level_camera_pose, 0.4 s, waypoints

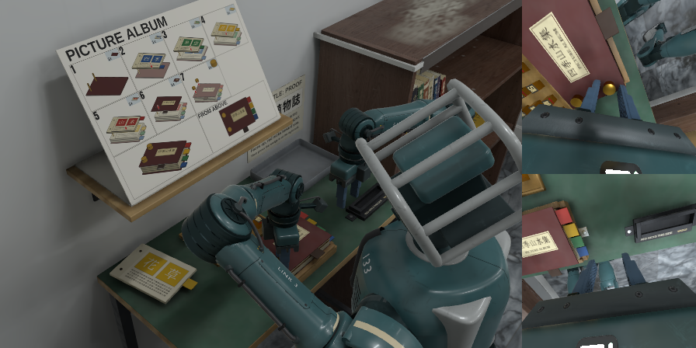R 213 852 1020, 1 100 0, 68 0 73, 46. L 49 894 856, 0 100 0, 15 0 -99, 32. Base. Camera 970, 0 61 79, 100 0 0
R553713505501600500568500573046 L512723464500600500515500401032 B500500500

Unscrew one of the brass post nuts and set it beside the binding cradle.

L512723464500600499434499425032
